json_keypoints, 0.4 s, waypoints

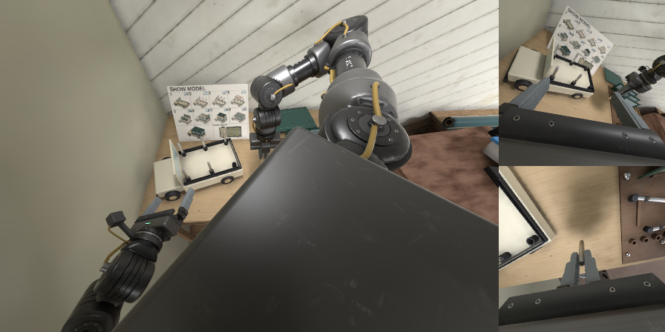R 309 -425 203, -1 0 -100, -74 -67 1, 11. L 386 -69 317, 52 -77 -38, -68 -64 36, 110. Base. Head -52 57. Camera 94 -55 787, 33 -42 -84, -79 -62 0
{"right": {"points": [310.1, -425.1, 323.2, 320.4, -415.2, 203.1, 297.7, -435.8, 203.3]}, "left": {"points": [324.1, 23.6, 361.9, 341.9, -109.9, 340.2, 430.5, -27.2, 293.2]}, "base": [0.0, 0.0, 0.000], "head": [-0.908, 1.003]}

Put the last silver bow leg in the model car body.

{"right": {"points": [397.3, -374.2, 332.7, 404.1, -367.6, 212.7, 389.2, -381.0, 212.8]}, "left": {"points": [323.6, 24.1, 362.1, 341.3, -109.5, 340.4, 430.0, -26.9, 293.4]}, "base": [0.1, -0.1, 0.000], "head": [-0.906, 1.002]}
